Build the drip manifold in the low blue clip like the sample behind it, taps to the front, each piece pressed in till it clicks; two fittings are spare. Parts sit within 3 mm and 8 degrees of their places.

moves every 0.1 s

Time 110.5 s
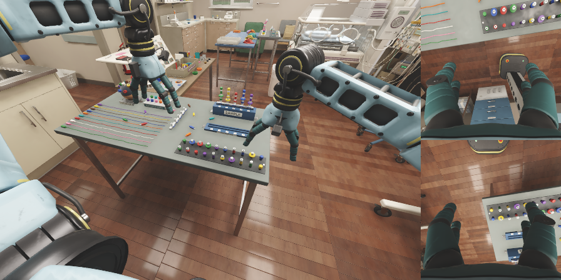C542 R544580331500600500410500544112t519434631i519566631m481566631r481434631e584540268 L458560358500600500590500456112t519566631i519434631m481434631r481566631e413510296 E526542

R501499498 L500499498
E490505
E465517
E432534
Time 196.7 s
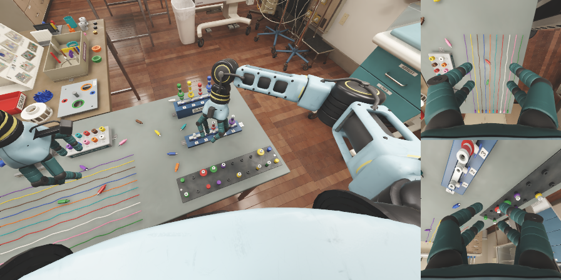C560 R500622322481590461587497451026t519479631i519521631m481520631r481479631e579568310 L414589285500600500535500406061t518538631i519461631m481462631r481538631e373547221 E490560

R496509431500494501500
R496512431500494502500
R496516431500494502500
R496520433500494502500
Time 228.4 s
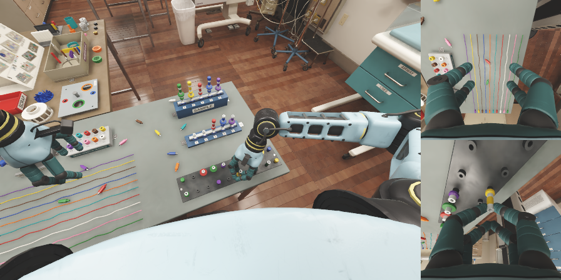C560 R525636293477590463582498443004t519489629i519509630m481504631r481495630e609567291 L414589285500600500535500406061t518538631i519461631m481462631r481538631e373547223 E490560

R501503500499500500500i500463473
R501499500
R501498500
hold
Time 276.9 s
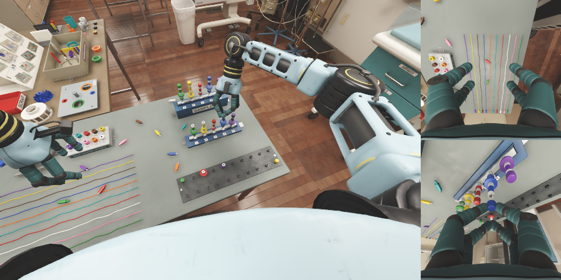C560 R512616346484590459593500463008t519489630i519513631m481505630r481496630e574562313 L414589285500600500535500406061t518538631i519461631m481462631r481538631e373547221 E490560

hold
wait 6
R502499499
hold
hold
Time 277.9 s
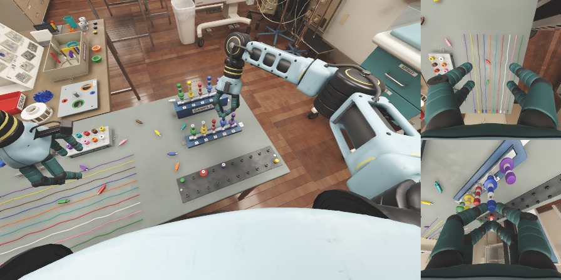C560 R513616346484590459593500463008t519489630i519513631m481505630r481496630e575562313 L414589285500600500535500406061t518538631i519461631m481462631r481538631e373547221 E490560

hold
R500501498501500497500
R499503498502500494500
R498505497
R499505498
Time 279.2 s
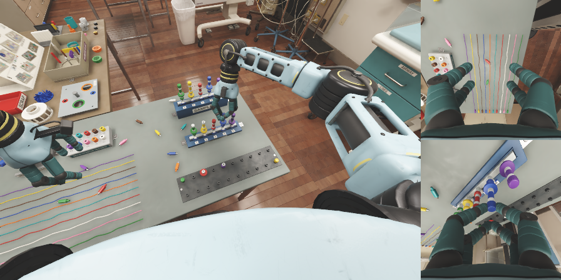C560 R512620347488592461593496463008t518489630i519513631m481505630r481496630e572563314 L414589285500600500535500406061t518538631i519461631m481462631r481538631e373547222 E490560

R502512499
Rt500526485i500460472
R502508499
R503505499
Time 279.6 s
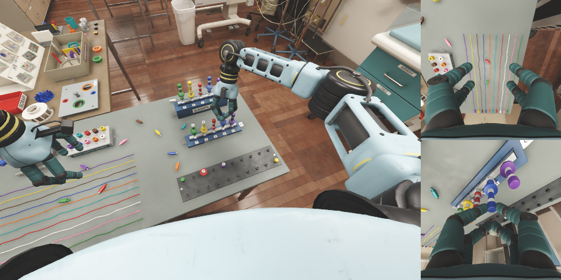C560 R512621347489592462593496463008t518490629i519513631m481505630r481496630e572563315 L414589285500600500535500406061t518538631i519461631m481462631r481538631e373547223 E490560

R503502499
R503501499
R502500499
hold
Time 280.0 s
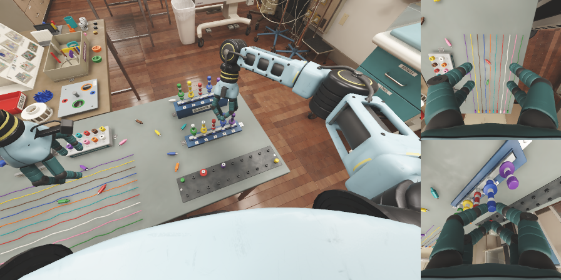C560 R512620346489592461593496463008t518490629i519514631m481505630r481496630e572563314 L414589285500600500535500406061t518538631i519461631m481462631r481538631e373547222 E490560

R501501498499500500500
hold
hold
hold
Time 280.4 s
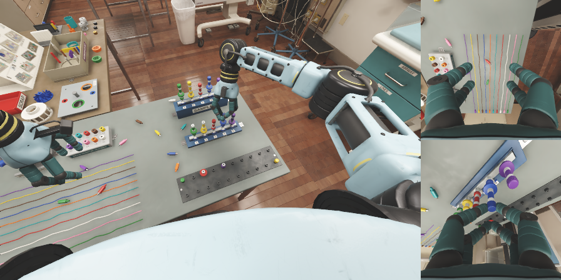C560 R512620346489591461593495463008t518490629i519514631m481505630r481496630e572563314 L414589285500600500535500406061t518538631i519461631m481462631r481538631e373547222 E490560

hold
R502501499t500514494i500477489m500480488r500520488
R502499499t500500501i500501500m500499500r500499500
R501497499t500498500i500502500m500502500r500498500
R501494499t500496500i500504500m500504500r500496500
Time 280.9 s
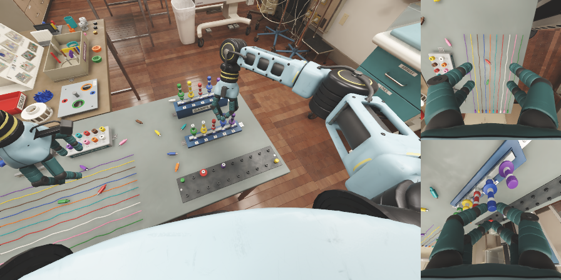C560 R512620346489591461593495463012t518488630i519516632m481507631r481493631e572563313 L414589285500600500535500406061t518538631i519461631m481462631r481538631e373547221 E490560

R501486499t500491500i500507500m500512500r500487500
R503479497t501490500i500507499m500512500r500487500
R512478491500500501500t501495501i500503500
R523482483
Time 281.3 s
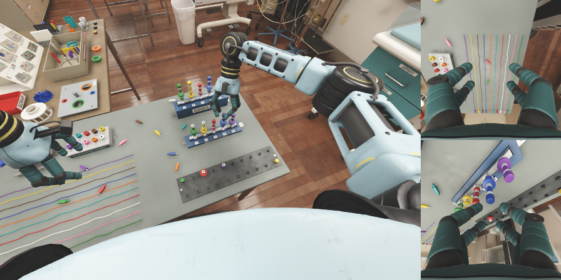C560 R513615345489591461593495463028t518479630i519522631m481518631r481482631e574561313 L414589285500600500535500406061t518538631i519461631m481462631r481538631e373547221 E490560

R537490473i500499500m500503500r500497500
R548497465499500502500i500499500
R554504460
R556509458
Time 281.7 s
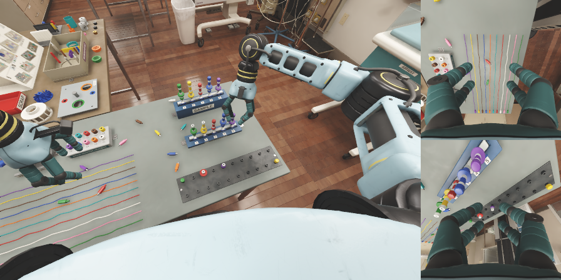C560 R526613336487591461593497462026t519479631i519522631m481521631r481479631e591561307 L414589285501600500535500406061t518538631i519461631m481462631r481538631e373547221 E490560

R556512458499499501500
R556516459499499501500
R555519459498499501500
R554523460498500501500
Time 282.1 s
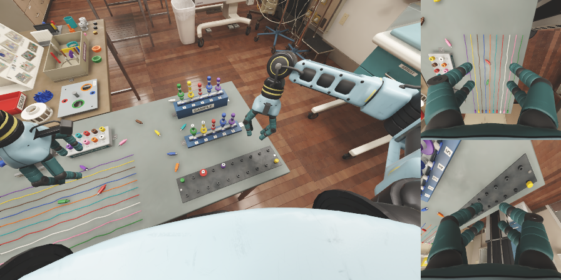C560 R543617323486591461593499463026t519479631i519521631m481521631r481479631e607560293 L414589285500600500535500406061t518538631i519461631m481462631r481538631e373547221 E490560

R553527460498500501500
R550531462499500502500
R544536467
R536541473
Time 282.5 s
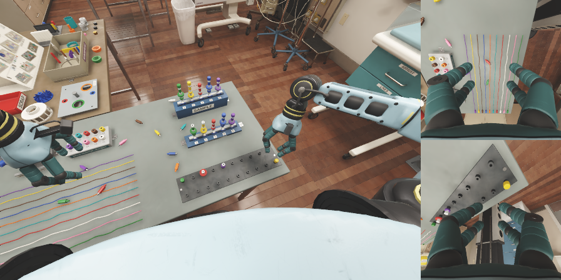C560 R559627311484590460593500463026t519479631i519521631m481521631r481479631e618558279 L414589285500600500535500406061t518538631i519461631m481462631r481538631e372547222 E490560

R524541481
R514539489
R506531495500500500500
R502522497
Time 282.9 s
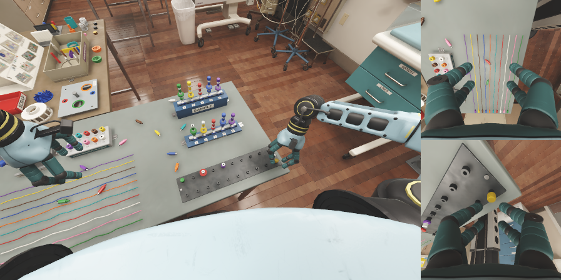C560 R565640307484590459593500463026t519479631i519521631m481521631r481479631e619559276 L414589285500600500535500406061t518538631i519461631m481462631r481538631e372547222 E490560

R501513498
hold
hold
hold
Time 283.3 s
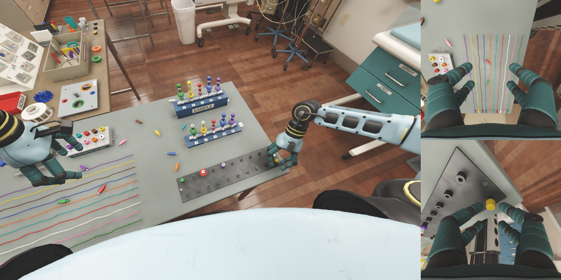C560 R566643307484590459593500463026t519479631i519521631m481521631r481479631e619560276 L414589285500600500535500406061t518538631i519461631m481462631r481538631e372547222 E490560

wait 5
R499499499
hold
hold
hold
R500501500t500505500i500495500m500496500r500504500
hold
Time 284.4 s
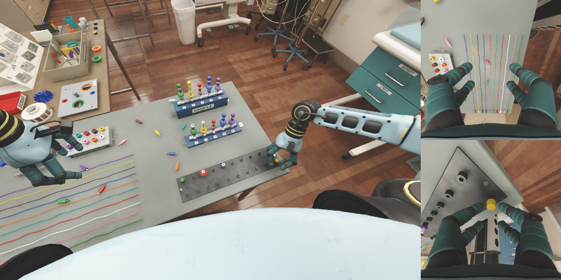C560 R565643307484590459593500463021t519482631i519519631m481520631r481480631e619560276 L414589285500600500535500406061t518538631i519461631m481462631r481538631e372547222 E490560

R500501500t500505500i500495500m500496500
Rt500505500i500495500m500496500r500504500
Rt500505500i500495500m500496500r500504500
Rt500505500i500495500m500496501
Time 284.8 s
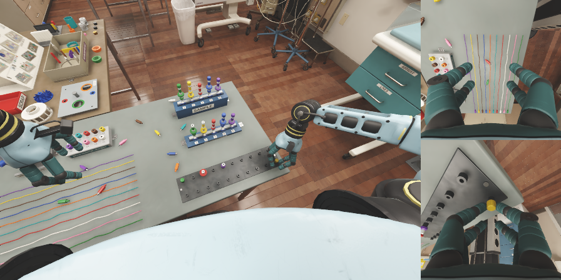C560 R565643307484590459593500463012t519487631i519515632m481515631r481485631e619560277 L414589285500600500535500406061t518538631i519461631m481462631r481538631e372547222 E490560

Rt500500499i500499500m500496501r500504501
Rt500499499m500495500r500504500
Rm500494499r500504500
Rm500494500r500505500
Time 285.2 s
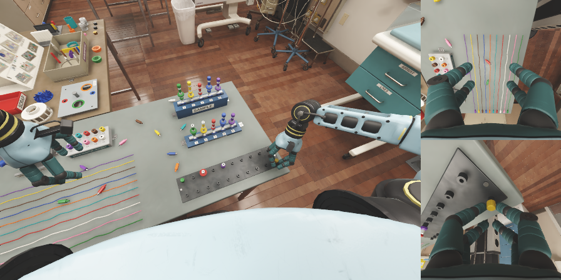C560 R565643307484590459593500463013t519486631i519515632m481509631r481489631e619560277 L414589285500600500535500406061t518538631i519461631m481462631r481538631e372547222 E490560

Rm500495500r500505500
Rm500496500r500505500
Ri500497499m500499500r500501500
R500499500t500510496i500481492m500484491r500515492
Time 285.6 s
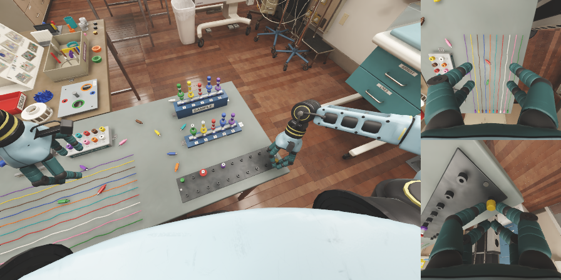C560 R565643307484590459593500463012t519486631i519515632m481506631r481492631e619560277 L414589285500600500535500406061t518538631i519461631m481462631r481538631e372547222 E490560

R500498500t500520490i500467481m500470479r500529480
R499496500t500527484i500460471m500463469r500537470
R499488499m500464470
R498478499
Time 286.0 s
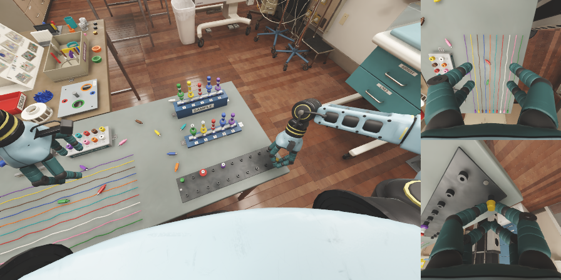C560 R565641307484590459593500463008t519489629i519513631m481504630r481495630e619560276 L414589285500600500535500406061t518538631i519461631m481462631r481538631e372547222 E490560

R494467501t500524486
R487460502
R473458507
R460461510e488500524
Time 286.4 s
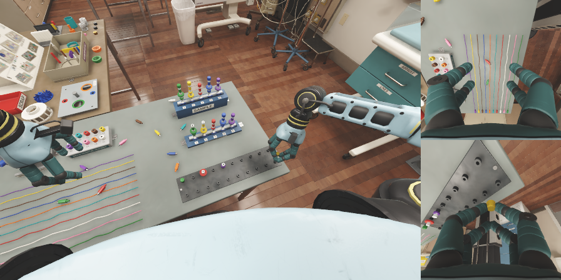C560 R560629309484590460593500463008t519489629i519513631m481504630r481495630e619558276 L414589285500600500535500406061t518538631i519461631m481462631r481538631e372547222 E490560

R449466514
R443472516
R440477517
R438480518
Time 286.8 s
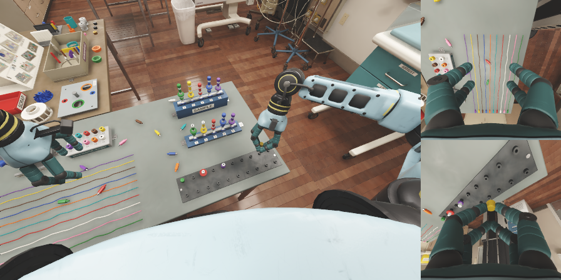C560 R542620314484590459593500463008t519489629i519513631m481504630r481495630e612559288 L414589285500600500535500406061t518538631i519461631m481462631r481538631e373547222 E490560

R438483518
R438485520
R438487520
R438489522
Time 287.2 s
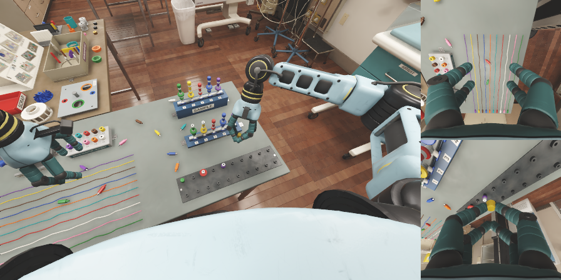C560 R522615321484590459593499463008t519489629i519513631m481504630r481495630e598562302 L414589285500600500535500406061t518538631i519461631m481462631r481538631e373547222 E490560

R438491524e443500533
R440493526
R444496527
R449499528501500501500
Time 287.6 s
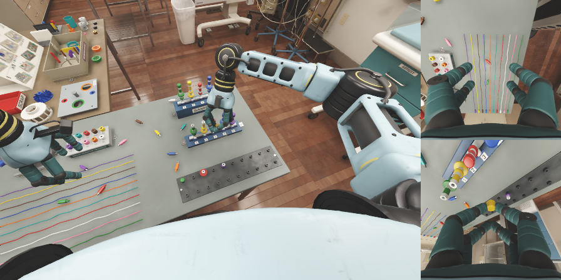C560 R503613329484589458593499463008t519489629i519513631m481504630r481495630e579562311 L414589285500600500535500406061t518538631i519461631m481462631r481538631e373547221 E490560

R459502527
R468504525
R481506519
R490507513
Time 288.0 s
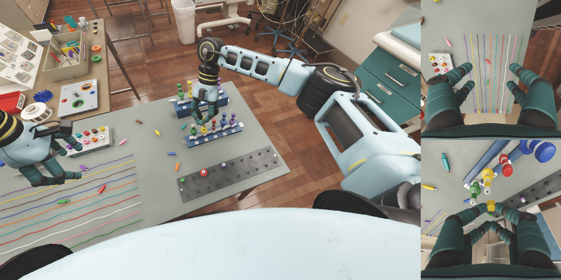C560 R492614337484589458593500463008t519489629i519513631m481504630r481495630e565562315 L414589285500600500535500406061t518538631i519461631m481462631r481538631e373547221 E490560

R497506507t500524487i500460471
hold
hold
hold
hold
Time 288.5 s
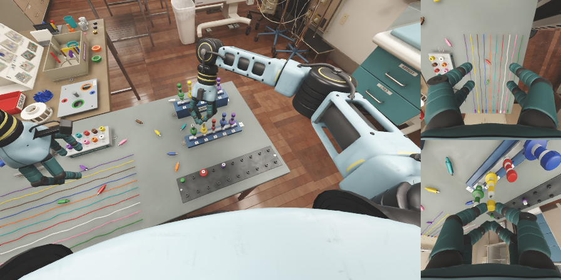C560 R492615338483590459593500463008t519488629i519512631m481504630r481495630e562562315 L414589285500600500535500406061t518538631i519461631m481462631r481538631e373547221 E490560

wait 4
R502500499
hold
hold
R502501499501500499500
R503502499502500499500
R502504499i500460470
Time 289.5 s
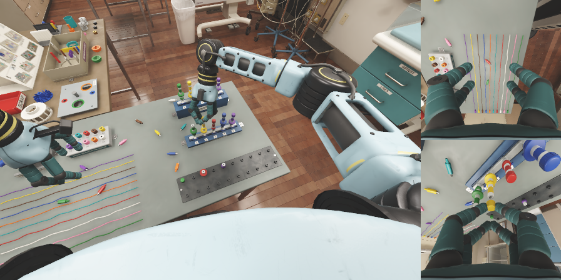C560 R492616338484590460593500463008t519488629i519512631m481504630r481495630e563562315 L414589285500600500535500406061t518538631i519461631m481462631r481538631e373547221 E490560

R502505499
R501506498
R501507499
R501507499
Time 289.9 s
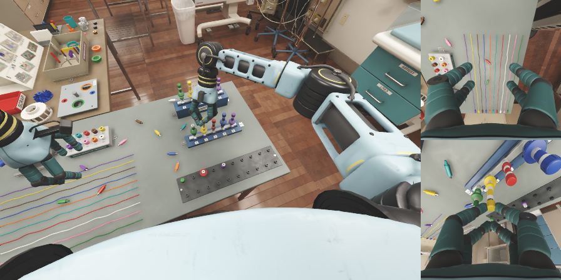C560 R492618338484591461593500463008t519488629i519512631m481504630r481495630e563563315 L414589285500600500535500406061t518538631i519461631m481462631r481538631e373547221 E490560

R501508499
R501508499
R502509499
R502511499
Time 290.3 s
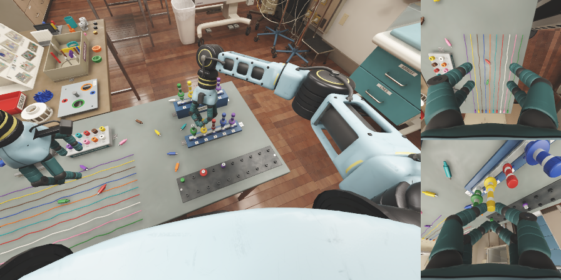C560 R492619339484591461593500463008t519488629i519512631m481504630r481495630e562564315 L414589285500600500535500406061t518538631i519461631m481462631r481538631e373547222 E490560

R501513499
R501513499t500525486i500461472
hold
R502508499
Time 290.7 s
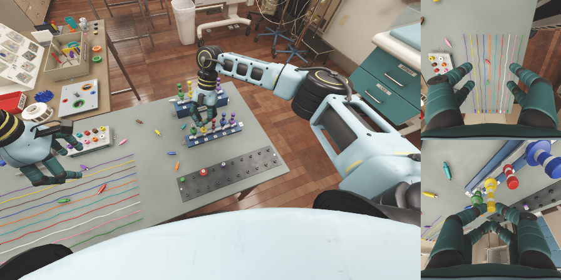C560 R492620339484591462593500463008t518489629i519513631m481504630r481495630e562564316 L414589285500600500535500406061t518538631i519461631m481462631r481538631e373547223 E490560

R502504499
R502502500499500500500
R502500500
hold
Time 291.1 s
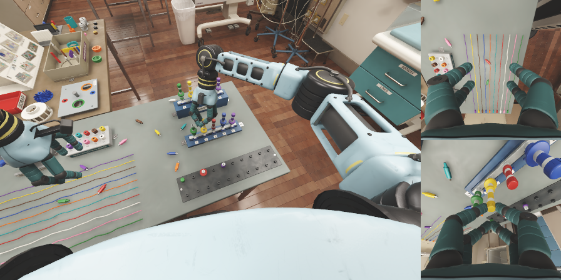C560 R492620339485591462593500463008t518489629i519513631m481504630r481495630e562564315 L414589285500600500535500406061t518538631i519461631m481462631r481538631e373547222 E490560

hold
hold
hold
hold
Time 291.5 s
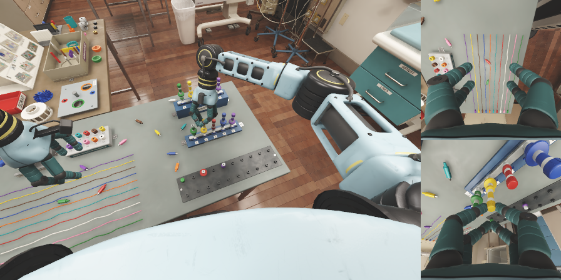C560 R492620339485591461593500463008t519489629i519513631m481504630r481495630e562564315 L414589285500600500535500406061t518538631i519461631m481462631r481538631e373547222 E490560

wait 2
R501500499t500513494i500477489m500480488r500520488
R501499499t500500501i500500501m500501500r500500501
R501497499t500498500i500502500m500502500r500498500
R501494498t500496500i500504500m500504500r500496500
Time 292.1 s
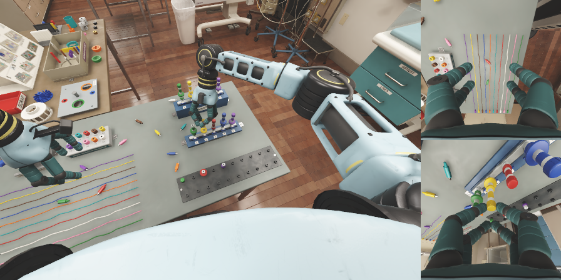C560 R492619338485591461593500463013t519487630i519516632m481507631r481492631e562564315 L414589285500600500535500406061t518538631i519461631m481462631r481538631e373547221 E490560

R501488497t500492500i500507499m500512500r500488500
R499483492t500490501m500513500r500488500
R494484479t500495501i500504499
R489489464t500499501i500501500m500506500r500495500
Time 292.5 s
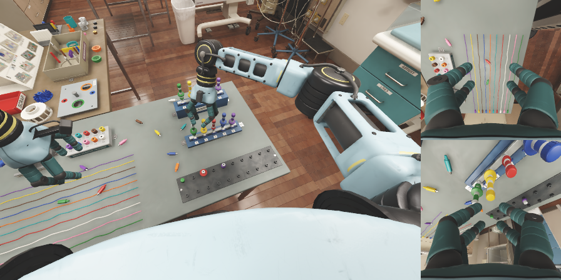C560 R491615335485591461593500463027t519478630i519521631m481519631r481481631e564562315 L414589285500600500535500406061t518538631i519461631m481462631r481538631e373547221 E490560

R484496451499500500500
R481502443
R479508440
R479513439
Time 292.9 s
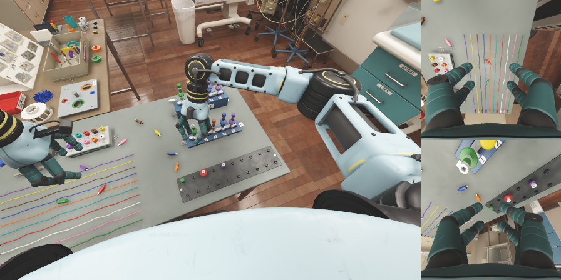C560 R484616318485591461593500463026t518479631i519521631m481521631r481480631e565564314 L414589285500600500535500406061t518538631i519461631m481462631r481538631e373547221 E490560

R479518439499500501500
R479522440
R480526442
R482531446499500501500
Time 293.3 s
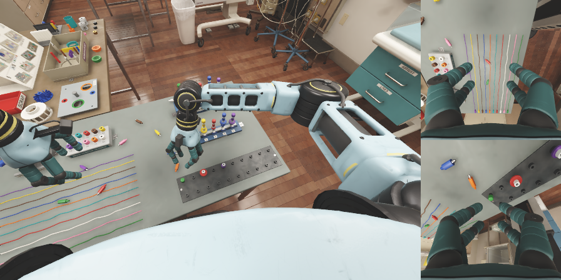C560 R477623299485591460593500463026t518479631i519521631m481521631r481480631e563569313 L414589285500600500535500406061t518538631i519461631m481462631r481538631e373547222 E490560

R485536453
R488540463499500501500
R492539476
R496536486
